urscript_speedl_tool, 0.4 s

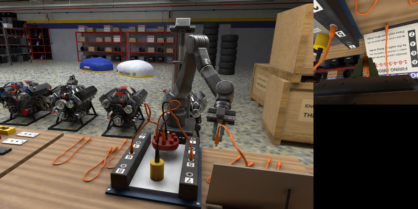R 242 361 748, -28 69 -66, 92 0 -38, 14. Base. Camera 577, 0 29 96, 100 -1 0

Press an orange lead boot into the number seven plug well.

speedl(in_tool([0.026, -0.108, 0.189, 0.31, 0.00, 0.30]), a=5)
rq_move(255)
set_base([0.000, 0.000, 0.000])
